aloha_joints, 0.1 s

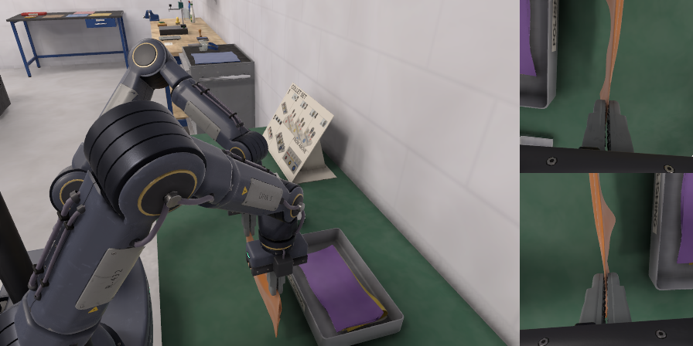R joints -17 33 4 104 -27 53 -53, 437 -93 1017, 0 0 -100, 100 2 0, 3. L joints 7 38 36 104 -45 63 -36, 433 97 1018, -1 0 -100, -100 -3 1, 2. Torso joints 594. Base. Camera 257 -574 1596, 25 82 -51, 96 -29 0
[0.128, 0.660, 0.628, 1.821, -0.788, 1.093, -0.626, 0.02, -0.291, 0.582, 0.069, 1.813, -0.463, 0.922, -0.928, 0.02, 0.594, 0.000, 0.000, 0.000]

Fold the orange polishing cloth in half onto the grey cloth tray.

[0.124, 0.678, 0.622, 1.789, -0.791, 1.104, -0.638, 0.01, -0.284, 0.600, 0.069, 1.783, -0.462, 0.932, -0.940, 0.05, 0.594, 0.000, 0.000, 0.000]
